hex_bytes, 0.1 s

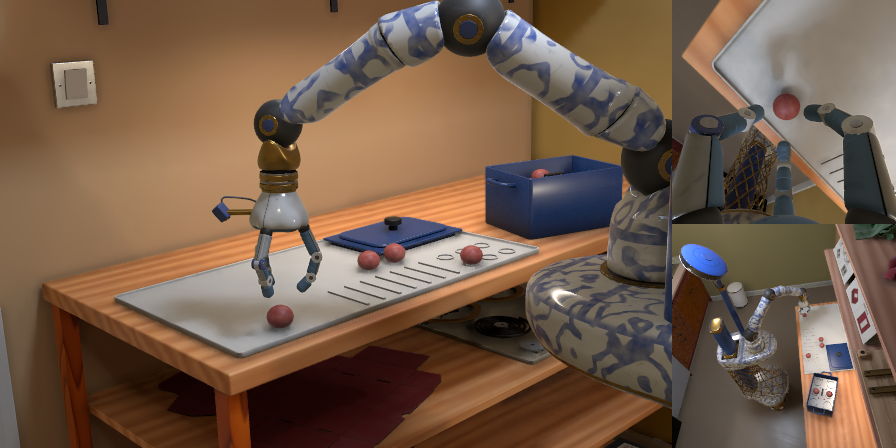R -107 427 1323, -4 100 -6, 46 7 89, 52, tips 0 -34 147, 29 17 146, -30 17 146. Base. Camera 505, -1 25 97, 100 4 0

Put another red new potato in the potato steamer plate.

7F380E897800800800A1F800800800800800800800800800800800800
